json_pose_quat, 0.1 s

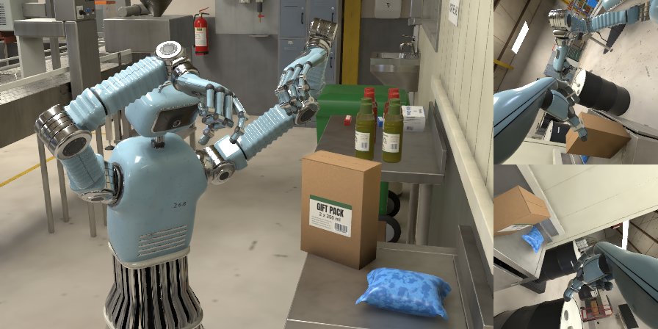R 559 -40 302, 35 -39 -85, 89 41 18, 33, tips 18 49 128, 16 128 128, 7 69 80, -10 63 72, -21 61 62. L 462 248 315, 42 6 -91, -30 95 -7, 76, tips 16 -43 128, 25 -135 128, 6 -135 128, -11 -136 123, -27 -139 106. Camera 1603 -606 618, -81 49 -30, 52 85 -1
{"right": {"position": [0.559, -0.040, 0.302], "rotation": [0.264, 0.538, 0.798, -0.068], "gripper": 0.033, "thumb": [0.018, 0.049, 0.128], "index": [0.016, 0.128, 0.128], "middle": [0.007, 0.069, 0.080], "ring": [-0.010, 0.063, 0.072], "little": [-0.021, 0.061, 0.062]}, "left": {"position": [0.462, 0.248, 0.315], "rotation": [0.218, -0.155, 0.964, -0.003], "gripper": 0.076, "thumb": [0.016, -0.043, 0.128], "index": [0.025, -0.135, 0.128], "middle": [0.006, -0.135, 0.128], "ring": [-0.011, -0.136, 0.123], "little": [-0.027, -0.139, 0.106]}}

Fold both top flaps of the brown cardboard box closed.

{"done": true}
